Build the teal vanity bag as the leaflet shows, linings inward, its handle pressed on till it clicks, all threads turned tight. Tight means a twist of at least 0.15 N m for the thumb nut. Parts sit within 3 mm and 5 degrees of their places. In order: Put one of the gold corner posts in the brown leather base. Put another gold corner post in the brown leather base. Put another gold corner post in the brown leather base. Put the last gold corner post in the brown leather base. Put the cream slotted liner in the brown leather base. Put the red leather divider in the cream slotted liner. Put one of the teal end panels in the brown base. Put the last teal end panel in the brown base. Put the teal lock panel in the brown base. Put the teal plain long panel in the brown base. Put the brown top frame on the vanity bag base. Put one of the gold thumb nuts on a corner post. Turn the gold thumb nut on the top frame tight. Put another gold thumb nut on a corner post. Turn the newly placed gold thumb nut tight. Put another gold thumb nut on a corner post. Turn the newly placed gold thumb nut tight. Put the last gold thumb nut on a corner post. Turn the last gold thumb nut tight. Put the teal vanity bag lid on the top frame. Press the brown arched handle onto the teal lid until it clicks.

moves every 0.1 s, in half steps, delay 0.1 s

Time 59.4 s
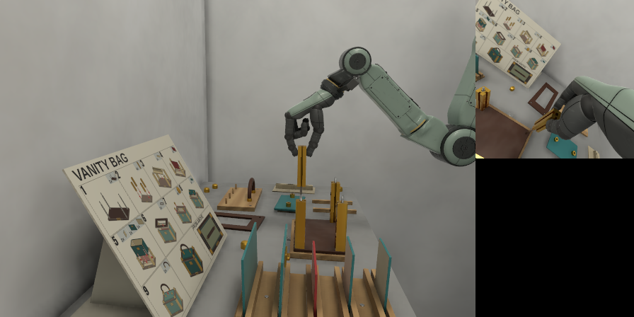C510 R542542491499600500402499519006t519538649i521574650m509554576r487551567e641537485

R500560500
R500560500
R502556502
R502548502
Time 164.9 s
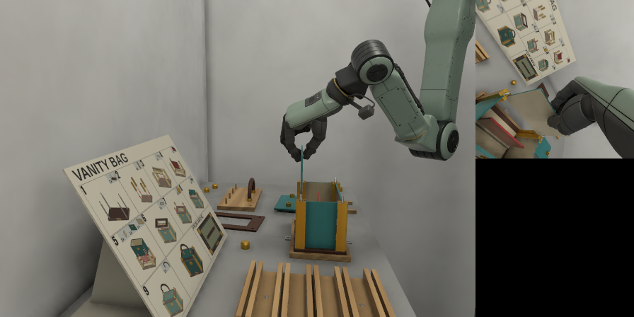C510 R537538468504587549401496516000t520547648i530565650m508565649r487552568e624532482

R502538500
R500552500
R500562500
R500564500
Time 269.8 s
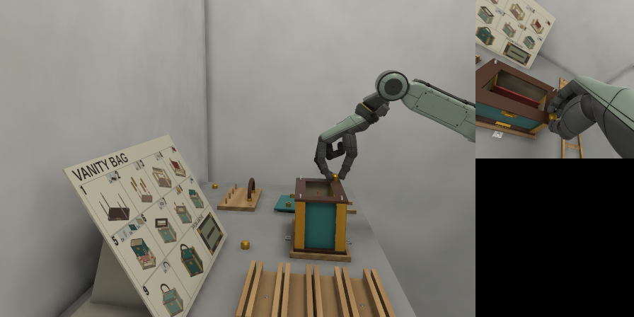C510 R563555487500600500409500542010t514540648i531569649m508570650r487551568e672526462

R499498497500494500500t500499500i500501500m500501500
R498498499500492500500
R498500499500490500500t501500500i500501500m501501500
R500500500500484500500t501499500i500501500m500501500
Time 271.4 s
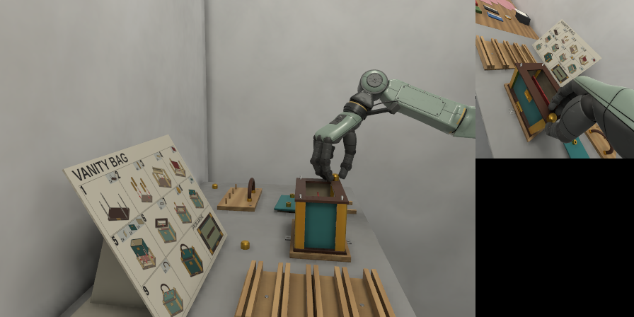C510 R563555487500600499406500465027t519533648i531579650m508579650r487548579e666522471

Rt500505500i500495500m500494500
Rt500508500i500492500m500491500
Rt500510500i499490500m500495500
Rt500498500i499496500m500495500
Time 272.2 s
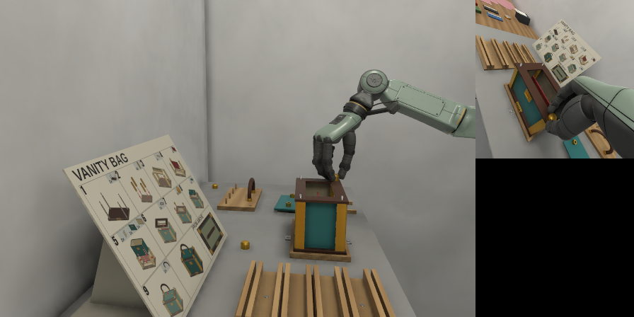C510 R563555487500600499406500465014t519537649i530571650m508571650r487549579e666522471

Rt502522493i499492497m499491496
R498498499500512500500t502523492i498491497m500490495r500500497
R499498497500538500500t502525491i498489497m500489495r500500497
R499500497502558501500i498489496r500500497
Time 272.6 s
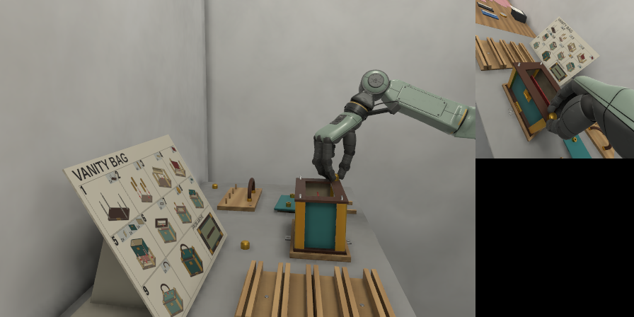C510 R563555487500600499404500473012t519539648i531570649m508570649r487549574e667523471

R499500497502568501500t504525491i498490496r500501497
R498500499500570500500t506525491m499488494r500501497
R499500502500568500500
R499498502502558501500t511525492i499493498m499486494r500501497
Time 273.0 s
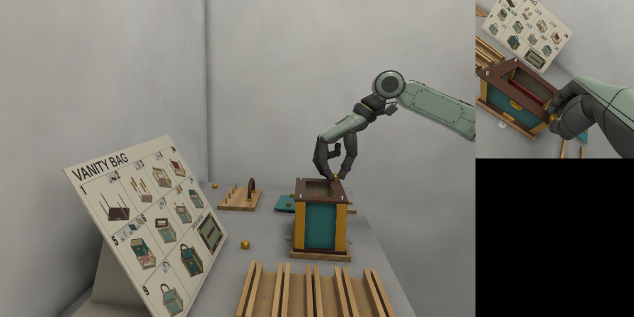C510 R563555486500600499403500522010t512540648i530567648m508572650r487550571e672526464

R499498502502532501500t514524492
Rt515524492m498484493r500501498
hold
Rt516524491r500501499
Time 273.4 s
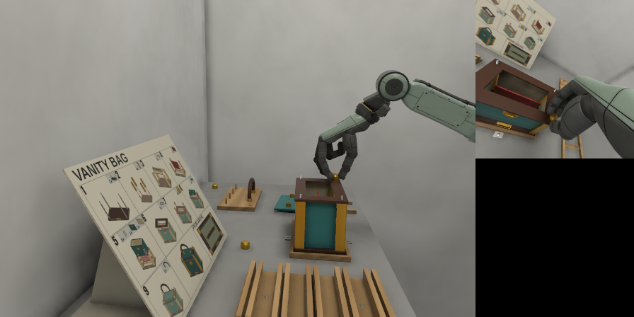C510 R563555487499600500409499541010t512540647i531566649m508572650r487551568e673526462

Rt508515496i498496498m500491496
Rt498503499i499498499m501500500r500500501
Rt496500500i500499500m501502501r500499501
Rt497500499i500500499m501502500
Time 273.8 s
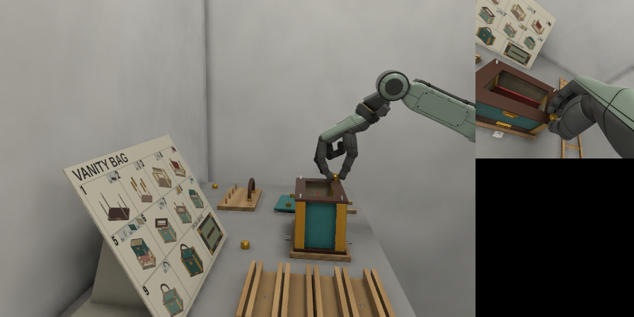C510 R563555487500600500409500541012t513539648i531568649m507572650r487551568e673526462

Rt499500500
Ri500501500m500502500
Rt500497500i500504501m500505500
Rt504493500i500511501m500507500r500499504
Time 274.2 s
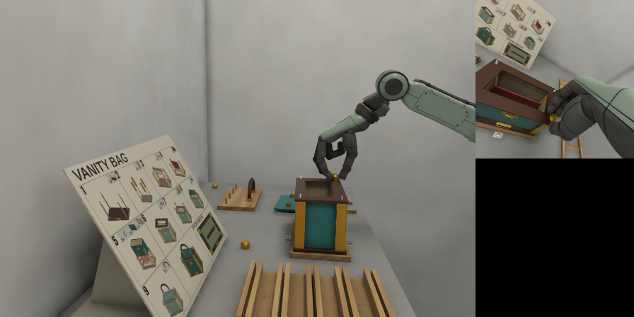C510 R563555487499600500409499542017t511537648i531570649m508576651r487550568e672526462

Rt507491500i500513501m500507499r500499506
Rt506495501i500509501r500498508
Rt504499501m500501500r500499507
hold
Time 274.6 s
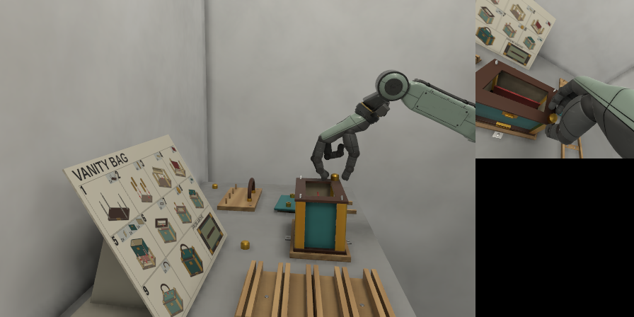C510 R563555487499600500409499542033t518529649i531582650m508582650r487548577e672526462

R500496500i499500500r500500503
R500488500
R500474500
R500458500t501500500
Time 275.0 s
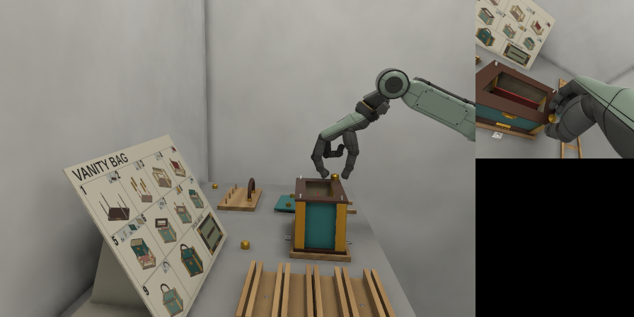C510 R563553487500600500409500542032t519530649i531582650m508582650r487548579e672526462

R500456500
R501474498
hold
R500500500
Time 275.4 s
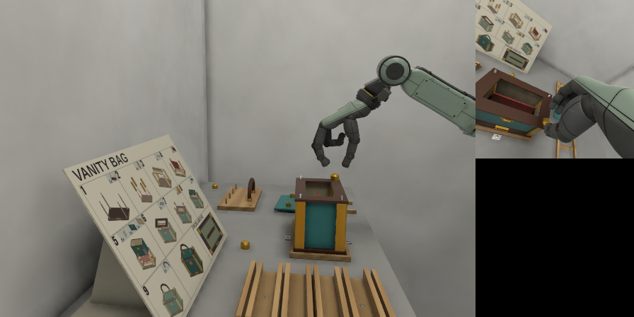C510 R563546486499600500409499542032t519530649i530582650m508582650r487548579e670525462

hold
R500498500
R500486500e497484501
R500472500e497470501
R500468500e498466499
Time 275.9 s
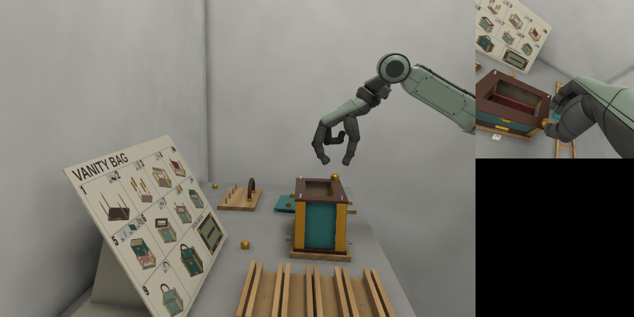C510 R563543487500600500409500542032t519530649i530582650m508582650r487548579e669522462

R500478500e500474500
hold
hold
hold
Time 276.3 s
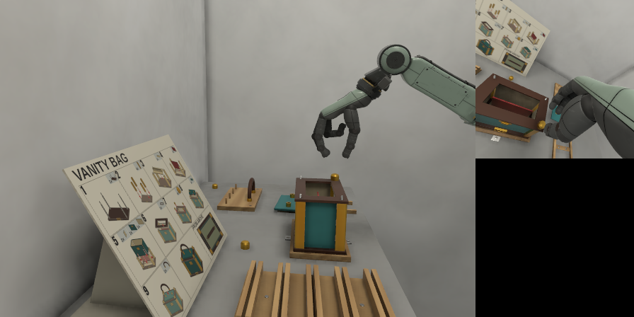C510 R563540487500600500409500542032t519530649i530582650m508582650r487548579e670518462

hold
R506504511
R511510527
R517522552
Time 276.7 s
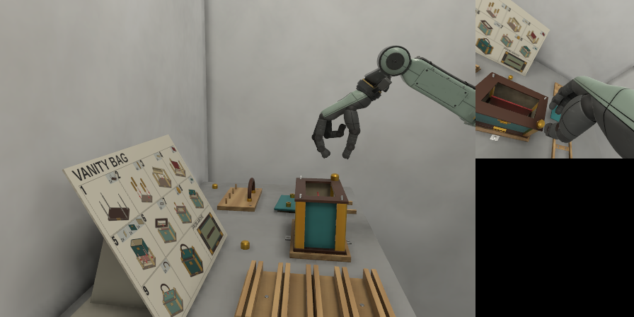C510 R564541489500600500409499541032t520530649i530582650m508582650r487548580e671519463

R523530573
R528536586498502499500
R529538589
R529538589
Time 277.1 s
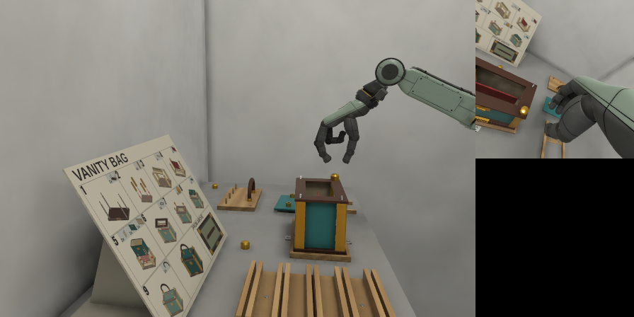C510 R569548505500600499409500542032t520530649i530582650m508582650r487548580e673519467

R531538590
R531538590
R529538589
R528536591
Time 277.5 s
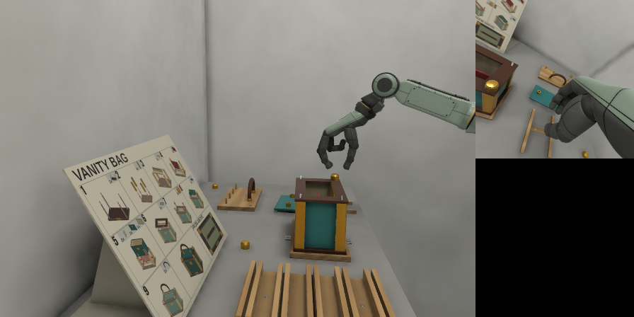C510 R576557525500600499409501542032t520530649i530582650m508582650r487548580e676519473

R530536591
R531538590
R529538589
R529538589
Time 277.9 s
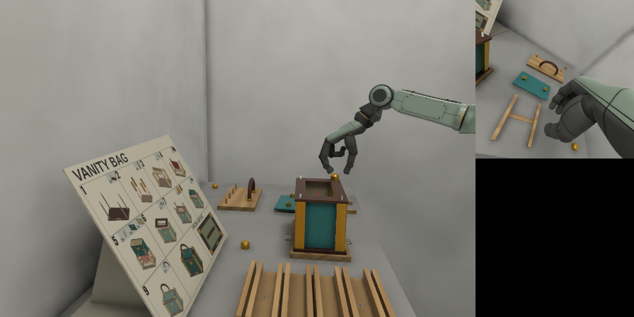C510 R582565545500600499409501542032t520530649i530582650m508582650r487548580e676518480

R529536589
R531538590503502499500
R529538589
R529536584
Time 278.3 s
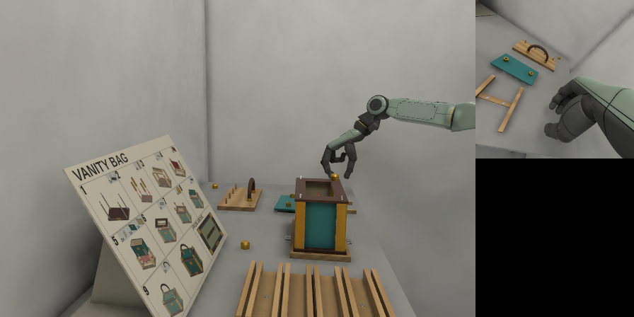C510 R590575568501600499410501543032t520530649i530582650m508582650r487548580e674512494

R526530576
R517522557
R510514536
R504506515
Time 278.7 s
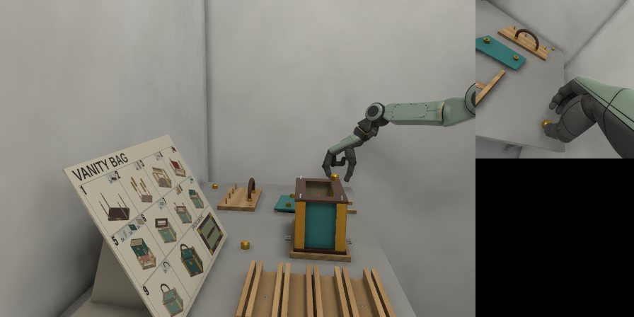C510 R594580581501600499410501543032t520530649i530582650m508582650r487548580e672506504

R501500503
hold
hold
hold
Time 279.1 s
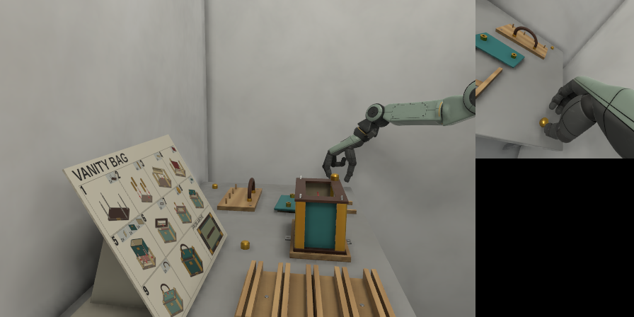C510 R594580581500600500410500543032t520530649i530582650m508582650r487548580e672506504

hold
hold
R502516496
R502532496499500502500
R501538498
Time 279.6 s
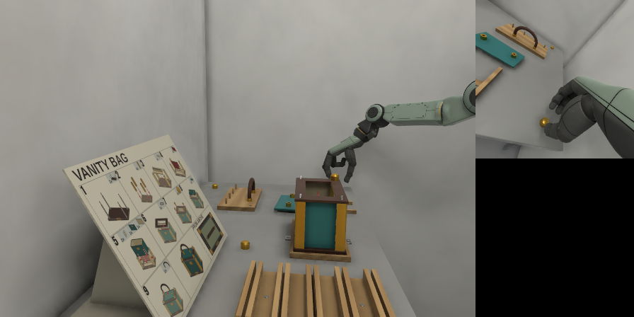C510 R595583581500600500410501543032t520530649i530582650m508582650r487548580e672505505

R502536501
R503524499
hold
hold
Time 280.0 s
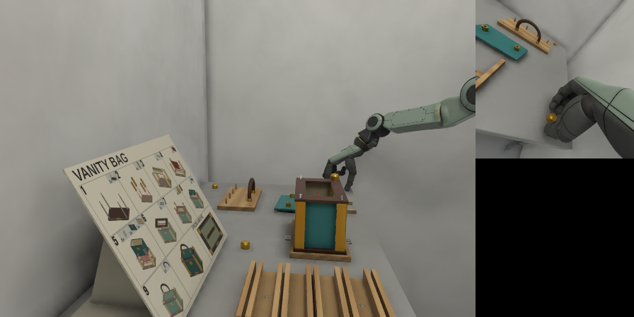C510 R595589581500600499410500543032t520530649i530582650m508582650r487548580e671504506

Rt500503500i500497500m500498500
Rt500506500i500494500m500494500
hold
Rt500506500i500494500m500494500
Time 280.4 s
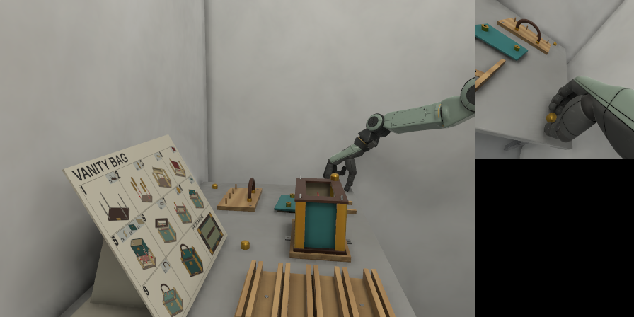C510 R595589581500600500410500543028t520532649i530579650m508579650r487548580e671504506

Rt500506500i500494500m500494500
Rt500506500i500494500m500494500
Rt500503500i500494500m500494500
Rt500505498i500497499m500498499
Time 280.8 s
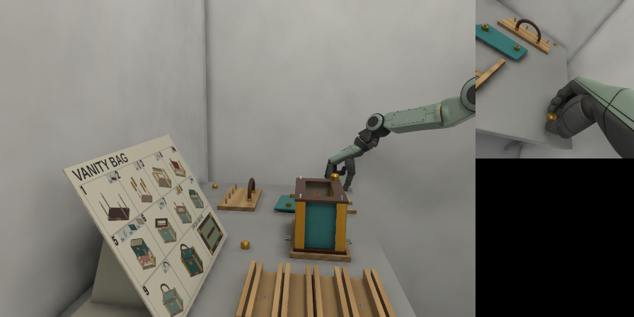C510 R595589581500600500410500543016t520537650i531573651m508572651r487548580e671504506

Rt501512496i499495498m500496497r500500498
Rt501519494i499493497m500494496r500500496
R498496499t502520494i498491497m499492496
R498476495500498500500r500500496
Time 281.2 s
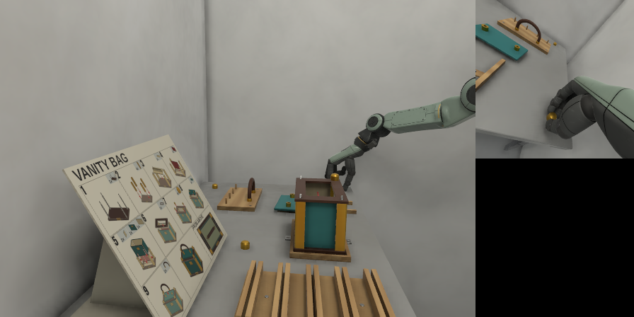C510 R595589581500600500410500543013t520539649i531572650m508571650r487548578e671504506

R501456485500496500500i498490497r500500497
R503452461500494500500r500500497
R503458442500490500500r500501497
R505460429500486500500
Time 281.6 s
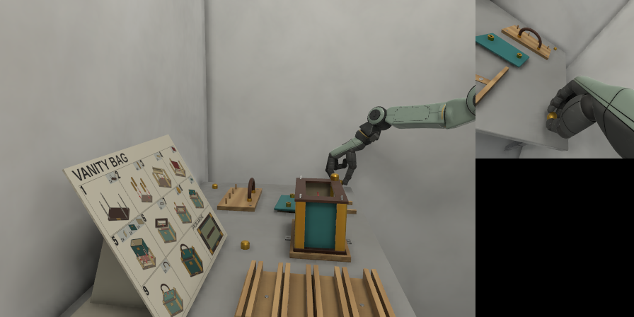C510 R595580575500600500408500539011t520541649i531572650m507571649r487548573e676511498

R506456417498484499500i498490496r500501497
R503454409498484499500
R502454406498482499500r500501497
R501454403498482499500
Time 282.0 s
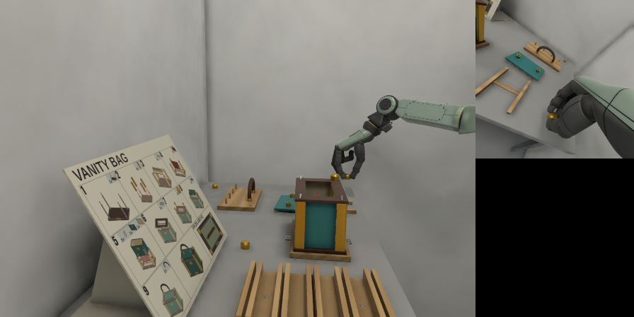C510 R596570557500600501404499528011t520541649i531571650m507571649r487550570e682518485

R500454405498482499500
R497456403498482499500r499502499
R493458402498480499500
R490460403498480499500
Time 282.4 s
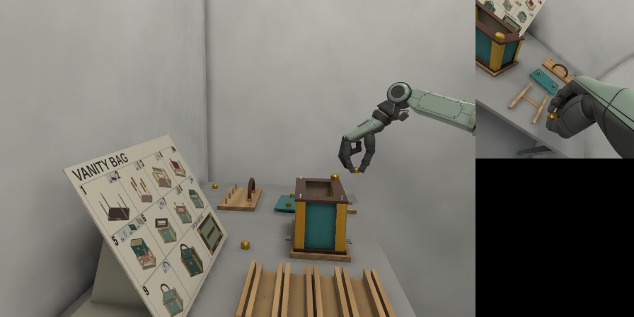C510 R596560535500600501401500515011t520541649i531571650m507571649r486551567e686522475

R489462402496480498500
R485466400496480498500
R480470402497480501500
R476474400497480501500
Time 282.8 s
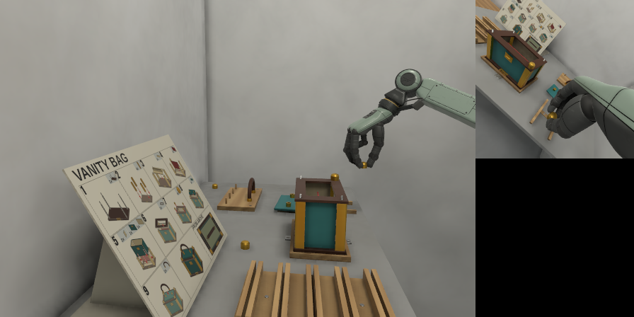C510 R594553516500600501400500502011t520541649i531571650m507571649r486552567e688523470

R470478400498478499500
R464482402498478499500
R461486404498480499500
R458490405498480499500
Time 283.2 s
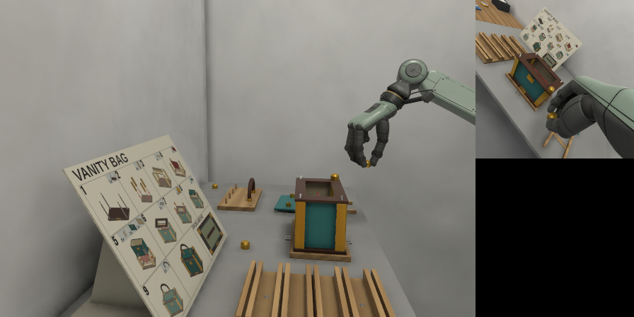C510 R586548492500600501401501484011t520541649i531571650m507571649r486552567e685523465

R454494405497478501500
R449498407497478501500
R445502410499478502500
R442506411499478502500
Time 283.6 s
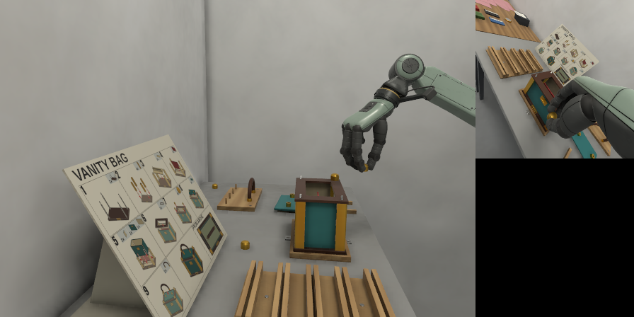C510 R576547471501600501405501468011t520541649i531571650m507571649r486552567e677521462

R441508413497480501500
R441510415497480501500
R443512420499480502500
R448510431499484502500
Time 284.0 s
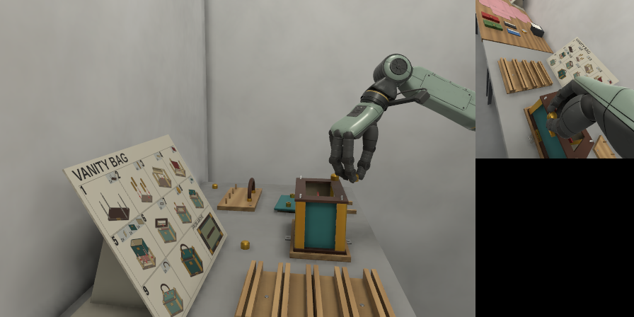C510 R563549452501600501412501453011t520541649i531571650m507571649r486552567e666517459

R463506452499488502500
R479504475
R492500489497498501500
hold
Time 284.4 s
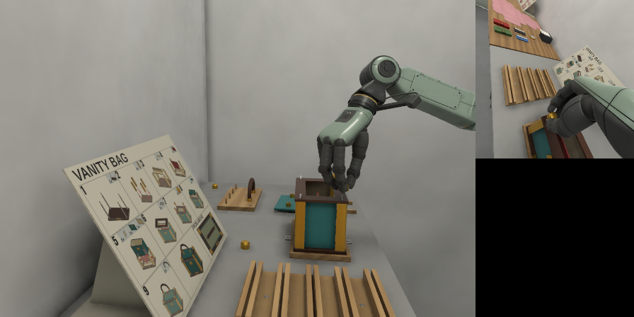C510 R556550442501600501415501447011t520541649i531571650m507571649r486552567e661515457

hold
hold
hold
hold
hold
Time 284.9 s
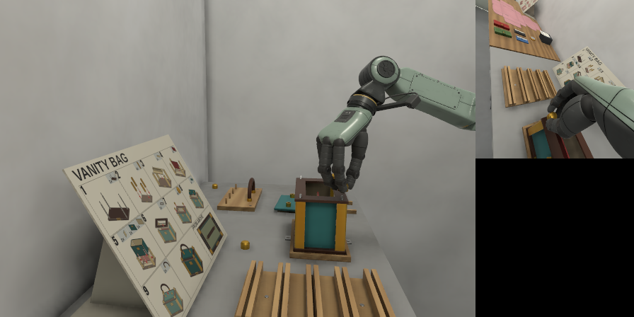C510 R556550442501600500415500447011t520541649i531571650m507571649r486552567e661515457

Rt501517494i498489496
hold
R498504504497500501500
R499510506495500502500
R499512506495500502500
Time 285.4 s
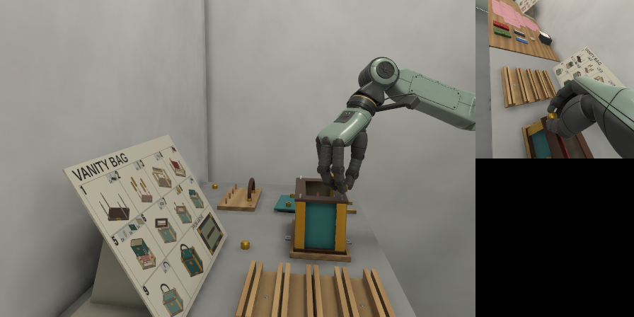C510 R556551443500600498415499447011t519541648i531571650m507571649r486552567e661515458

R501510503
R500510500
R500510500
R500510500
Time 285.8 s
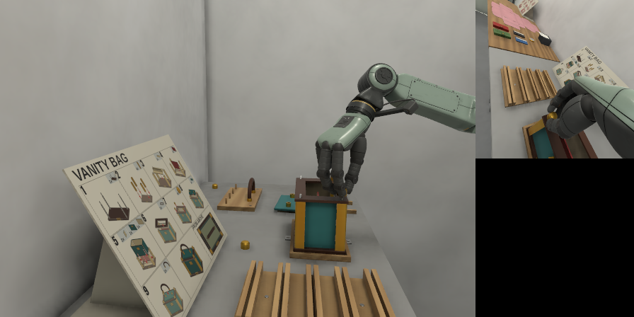C510 R556553443499600497415498447011t519541648i531571650m507571649r486552567e662515458

R500510500
R500508500
hold
Rt501517495m501494498
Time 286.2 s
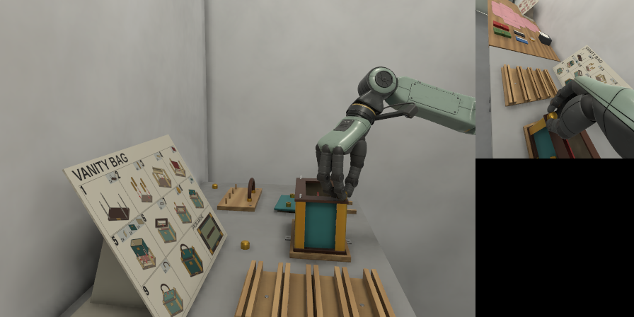C510 R556555443499600497415498447011t519540648i531571650m507570649r486552567e663516458

hold
hold
R500502500500528500500
R500502500500554500500
R501502498500564500500
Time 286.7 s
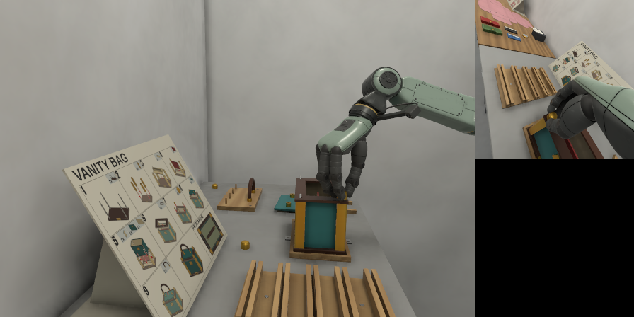C510 R556555443499600497409498460011t519540648i531570650m509570650r486552567e665517457

R500502500500564500500
R500502500502562501500
R498502499502562501500
R498502499500564500500
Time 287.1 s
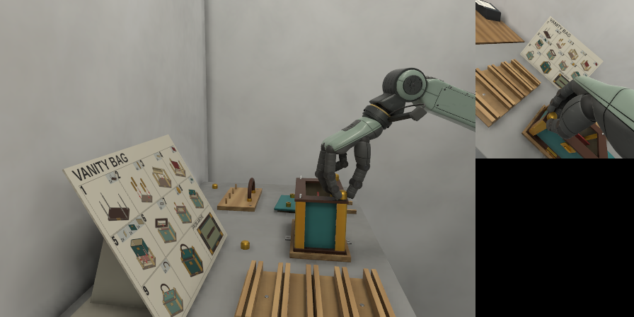C510 R556555443497600497400498507011t519540648i531570650m509570650r486552567e671519453

R500502500500566500500
R499502502503566499500t503517495
R497502501503566499500
R497502501501568498500
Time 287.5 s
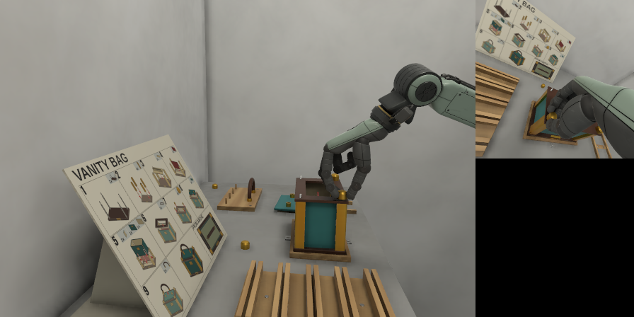C510 R556555443497600499416498554011t520540649i531570649m509570650r486552567e669518447

R499502502500570500500
R499502502501574498500
R497502501501578498500
R497502501501578498500
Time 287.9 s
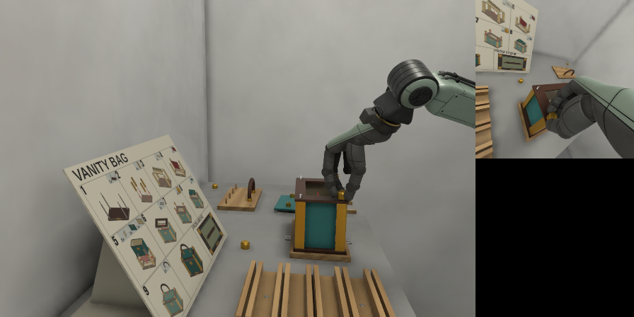C510 R556555443496600501464498593011t520539649i531570649m509570649r486552567e655510439

R499502502501572498500
R499502502501568498500
R499502502499562497500
R499502502499552497500
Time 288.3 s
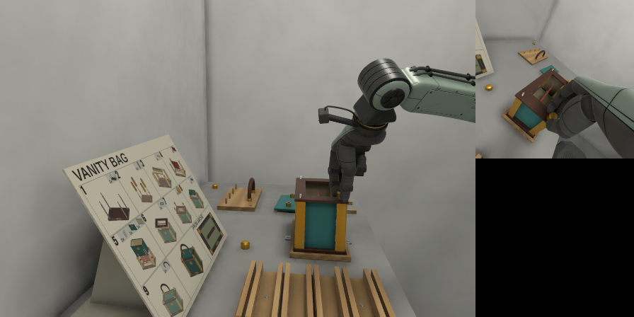C510 R556555443497600503510497599011t520540649i531570649m509570649r486552567e643501435

R499502502499542497500
R499502502498540499500
R499502502498540499500
R501502503499534497500
